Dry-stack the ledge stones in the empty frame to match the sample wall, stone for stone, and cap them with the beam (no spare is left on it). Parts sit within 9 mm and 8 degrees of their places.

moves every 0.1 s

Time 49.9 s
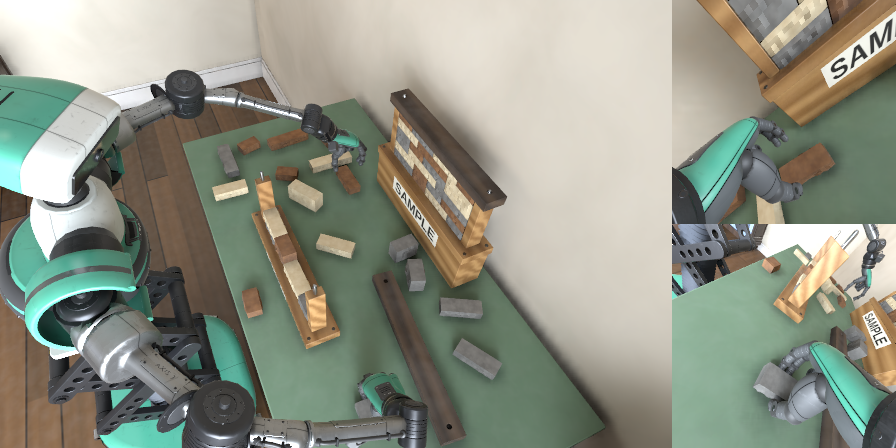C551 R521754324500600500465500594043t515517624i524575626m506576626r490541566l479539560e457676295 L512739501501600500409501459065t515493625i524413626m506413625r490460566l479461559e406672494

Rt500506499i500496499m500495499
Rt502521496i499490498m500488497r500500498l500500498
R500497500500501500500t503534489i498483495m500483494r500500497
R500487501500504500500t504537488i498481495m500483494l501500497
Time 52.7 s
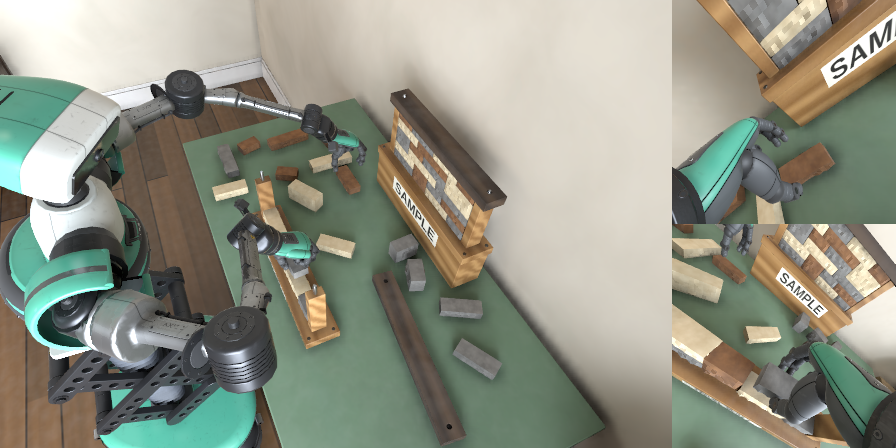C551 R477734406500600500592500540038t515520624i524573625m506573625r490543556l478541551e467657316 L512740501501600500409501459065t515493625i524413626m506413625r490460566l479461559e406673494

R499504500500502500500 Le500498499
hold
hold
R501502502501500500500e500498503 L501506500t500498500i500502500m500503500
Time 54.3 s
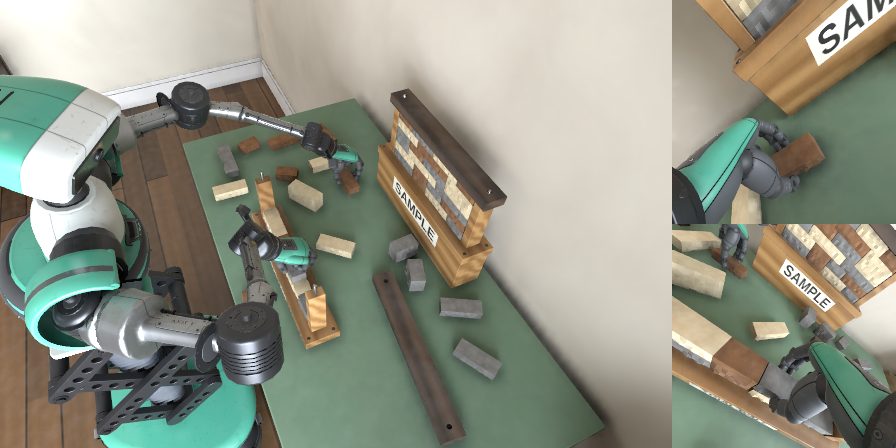C551 R476741408499600501592500539038t515520624i524573625m506573625r490543556l478541551e469660320 L512754500501600501409501458041t515483625i524427626m506425625r490460566l479461559e407679492

Rt501510498i499495499m500495499 Lt503465489i498517495m500518494r500500497l501500497
R499501500t500499500i500501500m500501500 L500498499t504462487i497520495m500518494r500500497
R499500500t500499500i500501500m500501500 L499488495t504462486i497521494m499519493r500500497l501499497
R499498499t500499500i500502500m500502500 L497476488t504462487r500500497
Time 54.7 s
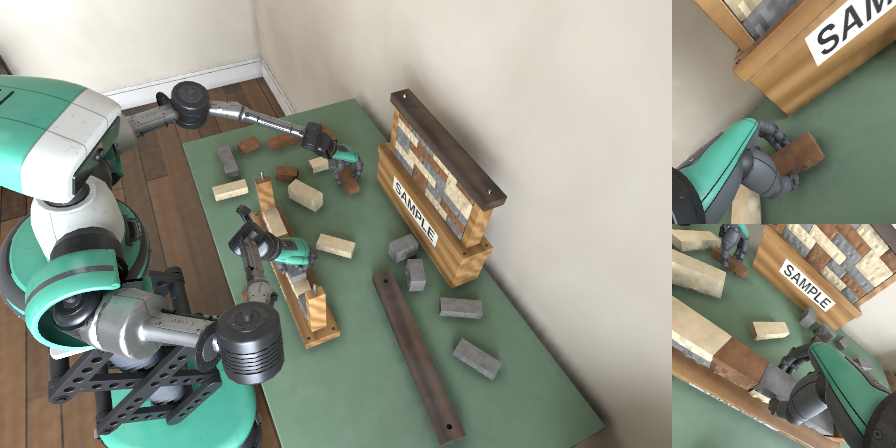C551 R476742408499600501592500539042t515517624i524574625m506574625r490543556l478541551e469660320 L511752500501600501409501458037t515480624i524428625m507427625r490460563l479461556e407679492

R499489499t500499500i500502500m500502500 L493469473i498522494r500500497l500500498e494477508
R500480499t500494500i500505500m500506500r500499501l500499501 L489470459r500500497l500500498
R506471495t500490500i500510500m500510500r500497503l501498503 L486474451
R514467490t500491500i500510500m500510500r500498506l501498505 L485480448499501500500t504462486r500499497l500499498
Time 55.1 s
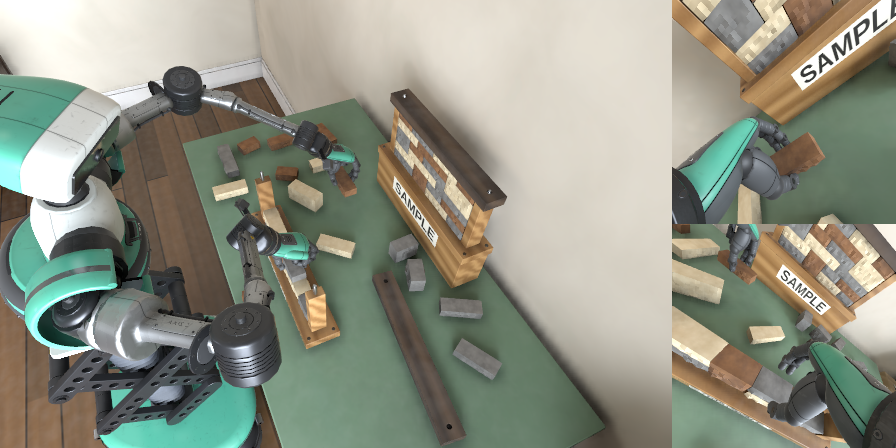C551 R477734407499600502592500538054t515512624i524580626m506581625r490541557l478540552e467657317 L507741485502600501409502458037t515480625i524428626m506428625r490460559l479460553e404670495

R524466484500498500500i500506500m500506500e486487472 L485483447e502486498
R532468479500496500500r500500503 L484485446
R536470475500494499500r500500502l500500502 L483485446r499499499l500499499
R538474473499493499500r500500502 L483486446500501501500
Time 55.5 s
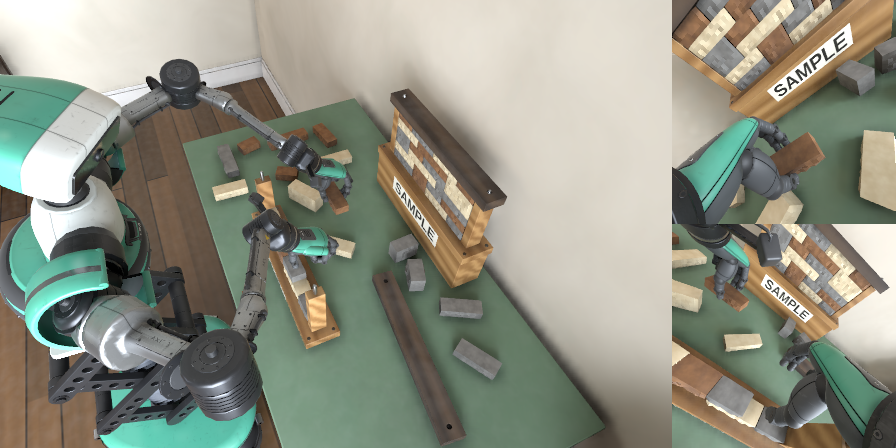C551 R490720399499600502590500543065t515507624i524586626m506587625r490540563l479539556e461654303 L501734462502600500409502459037t515480624i524428626m506428625r490459557l478459552e405665494

R539476472499492499500r500500502l500500502 L483487446e511489487
R539478471499492500500t500501500r500500502 L484488447r500498499e514488483
R538480469499492500500r500500502l500500502 L485489446
R537483467499492499500 L485491445
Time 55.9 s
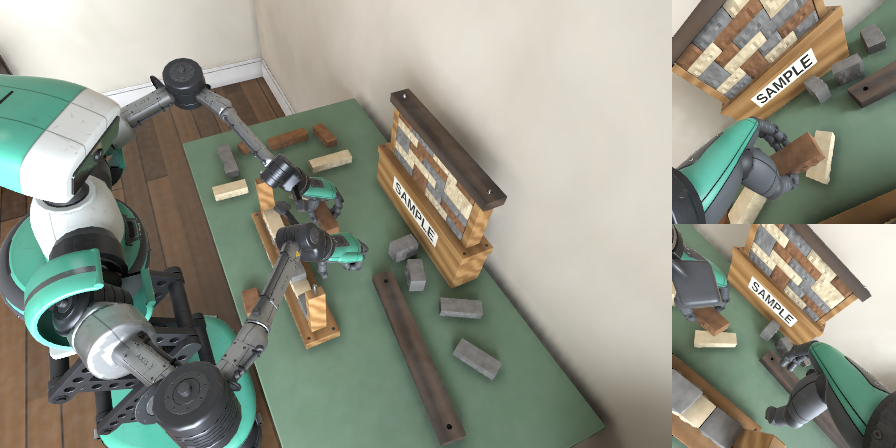C551 R506711386498600500584501554064t515507624i524586626m506587625r490540565l478539559e455656294 L494730439501600501409502459037t515480624i524428626m506428625r490457556l478458551e411661487

R535483464499492499500 L486490445
R532484461499493499500 L487491446e519494470
R527484458500494499500e488504487 L488492445e519496467
R524484458500495499500 L488494445e518499465
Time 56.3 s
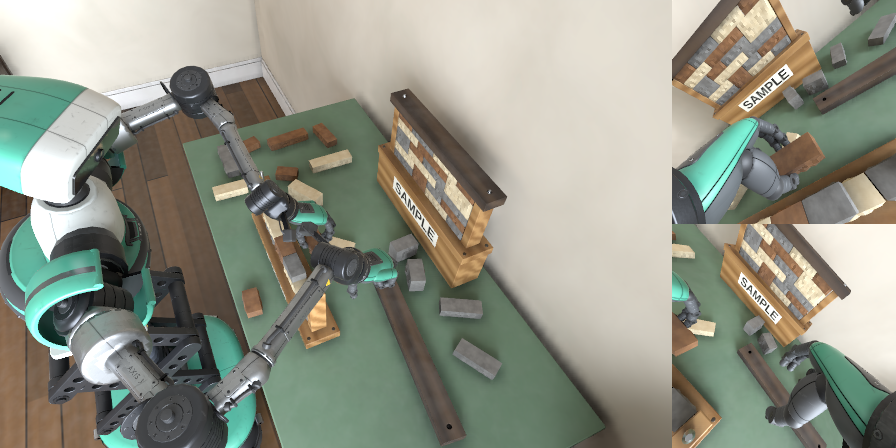C551 R520704370499600500578501562064t515507624i524586626m506587625r490540566l478539560e450659288 L488726415501600501409502459037t515480624i524428626m506428625r490457556l478458551e419659475

R520486465 L488497445e517499461
R515490476 L489502448500501500500e515503461
R508494488 L491509461e511513472
L494514476e507520484
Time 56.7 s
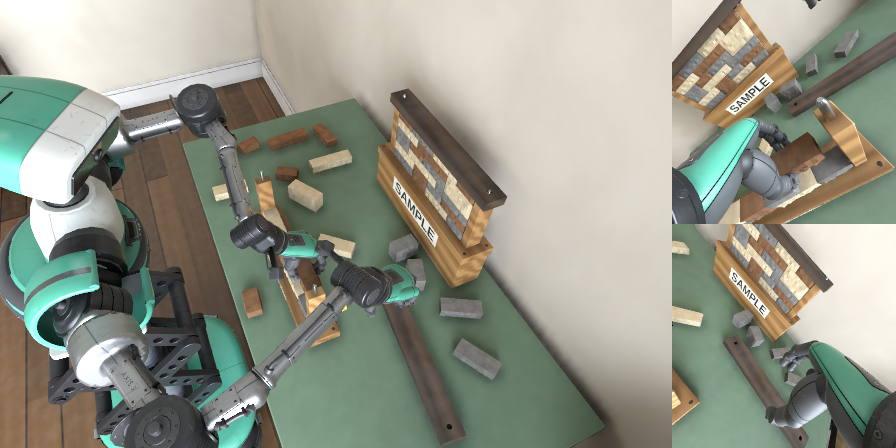C551 R527700358499600500577500564064t515507624i524586626m506587625r490540566l478539560e448659285 L484728393501600501408501460037t515480624i524428626m506428625r490457556l478458551e426662460

L497510490e504516492
L499503497
hold
hold
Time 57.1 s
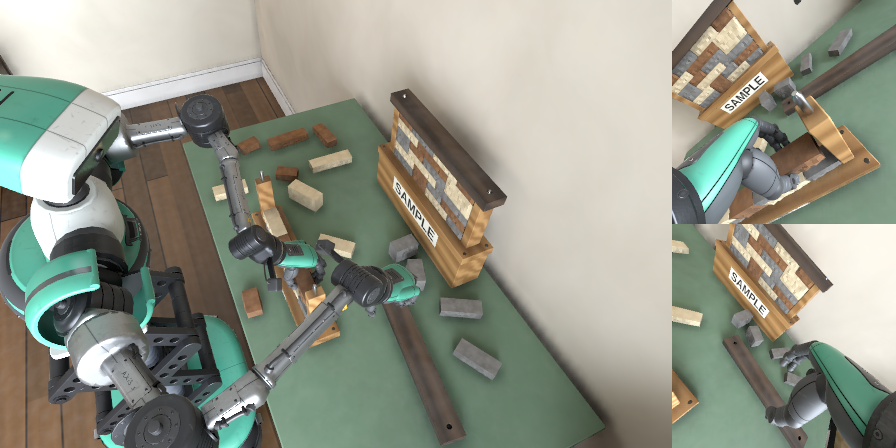C551 R527700359500600500577500564064t515507624i524586626m506587625r490540566l478539560e448660285 L483731391501600501408501460037t515480624i524428626m506428625r490457556l478458551e426666458

hold
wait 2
R499500501
hold
R500500500
